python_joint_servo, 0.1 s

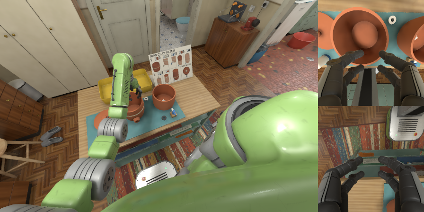R joints 67 -53 86 76 125 141 -32, 195 -467 166, 0 0 -100, 0 100 0, 31, tips 18 -24 146, 18 23 147, -18 23 147, -18 -23 147. L joints -26 36 24 58 105 165 -140, 574 -45 246, 0 0 -100, 0 -100 0, 30, tips 18 23 147, 18 -23 147, -18 -23 147, -18 23 147. Torso joints 809. Base. Camera 98 -33 822, 50 -20 -84, -38 -93 0
right.servo_j([1.168, -0.920, 1.496, 1.333, 2.186, 2.461, -0.553])
right.gripper.move(0.031)
right.move_thumb(0.018, -0.024, 0.146)
right.move_index(0.018, 0.023, 0.147)
right.move_middle(-0.018, 0.023, 0.147)
right.move_ring(-0.018, -0.023, 0.147)
left.servo_j([-0.450, 0.621, 0.427, 1.018, 1.825, 2.883, -2.437])
left.gripper.move(0.030)
left.move_thumb(0.018, 0.023, 0.147)
left.move_index(0.018, -0.023, 0.147)
left.move_middle(-0.018, -0.023, 0.147)
left.move_ring(-0.018, 0.023, 0.147)
torso.move(0.809)
base.move(0.000, 0.000, 0.000)

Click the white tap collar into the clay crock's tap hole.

right.servo_j([1.167, -0.930, 1.498, 1.344, 2.186, 2.461, -0.552])
right.move_index(0.018, 0.023, 0.146)
right.move_middle(-0.018, 0.023, 0.146)
right.move_ring(-0.018, -0.023, 0.146)
left.servo_j([-0.447, 0.611, 0.439, 1.018, 1.822, 2.889, -2.445])
left.gripper.move(0.031)
left.move_thumb(0.018, 0.023, 0.146)
base.move(0.003, -0.016, 0.008)
